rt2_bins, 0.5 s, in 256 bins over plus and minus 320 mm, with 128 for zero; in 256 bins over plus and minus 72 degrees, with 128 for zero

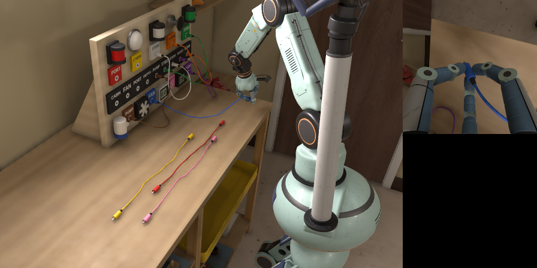R 325 -400 74, -15 -38 -91, 28 87 -41, 11, tips 0 -16 145, 11 6 144, -11 6 144. Base. Camera -103 1043 877, 34 -76 -56, -90 -44 4

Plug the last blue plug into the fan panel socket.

0 154 166 142 105 149 179 255 128 130 127 126 127 127 130 127 127 128 128 128
